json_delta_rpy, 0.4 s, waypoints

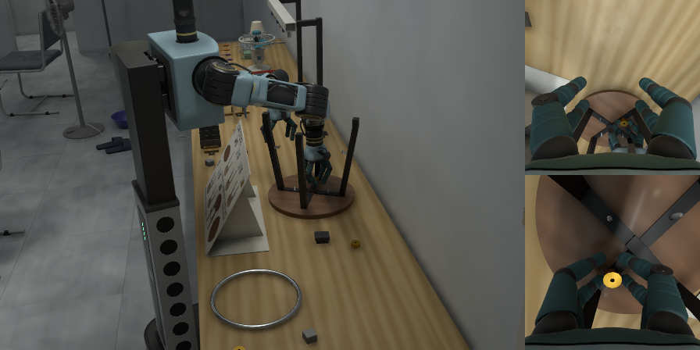R 451 -40 47, 0 -9 -100, -100 -6 0, 15, tips 19 -16 131, 19 16 131, -19 19 132, -19 -20 131. L 394 148 145, 0 0 -100, 100 9 0, 70, tips 18 43 131, 19 -43 131, -19 -43 131, -19 43 131. Base. Camera -382 -1700 1025, 32 83 -46, 92 -38 -5

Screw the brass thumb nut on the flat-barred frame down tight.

{"right": {"position": {"x": 2.9, "y": 0.0, "z": -0.4}, "rotation": {"roll": 0.0, "pitch": 0.0, "yaw": 7.1}, "grip": 0.00, "thumb": {"thumb_x": 0.0, "thumb_y": 8.0, "thumb_z": -4.1}, "index": {"index_x": 0.0, "index_y": -13.1, "index_z": -6.0}, "middle": {"middle_x": 0.0, "middle_y": -17.7, "middle_z": -7.6}, "ring": {"ring_x": 0.0, "ring_y": 18.7, "ring_z": -7.3}}, "left": {"position": {"x": 0.4, "y": -0.3, "z": -0.1}, "rotation": {"roll": 0.1, "pitch": 0.0, "yaw": 0.0}, "grip": 0.63, "thumb": {"thumb_x": 0.0, "thumb_y": 0.2, "thumb_z": 0.0}, "index": {"index_x": 0.0, "index_y": 0.1, "index_z": -0.2}, "middle": {"middle_x": 0.0, "middle_y": -0.3, "middle_z": 0.0}, "ring": {"ring_x": 0.0, "ring_y": 0.0, "ring_z": -0.2}}, "base": {"forward": -0.1, "left": -0.1, "turn_left": 0.0}}
